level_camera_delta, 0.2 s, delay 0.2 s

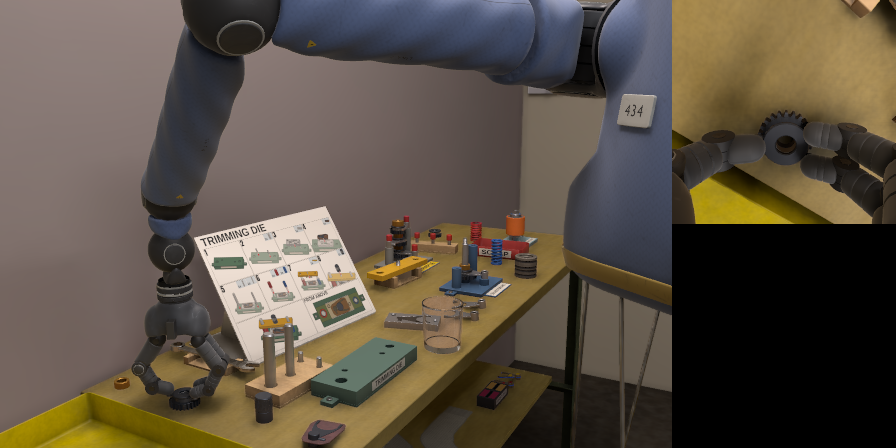R -283 553 1141, 0 100 0, 100 0 -1, 30, tips 0 -27 158, 15 25 159, -15 26 159. Base. Camera 573, -1 22 98, 100 3 0

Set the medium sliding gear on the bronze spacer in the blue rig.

R502472501500500501485t500503499i500498500m500497499
